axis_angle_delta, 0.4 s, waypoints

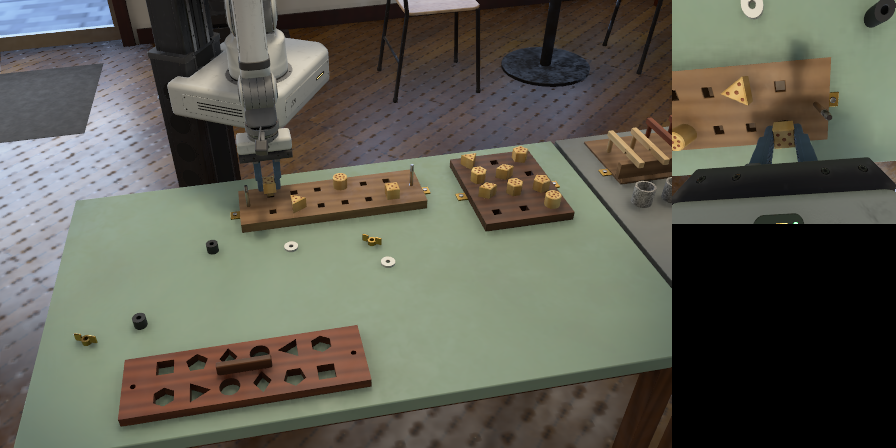R 229 -288 834, 0 0 -100, -84 -55 0, 26. Base. Camera 863 -1296 1642, -34 71 -62, 92 40 -4

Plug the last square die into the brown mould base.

position: 0.1 -0.1 -1.6; rotation: -0.18 -0.09 -0.98 0.5; gripper: 1.6
base: 0.0 0.0 0.0
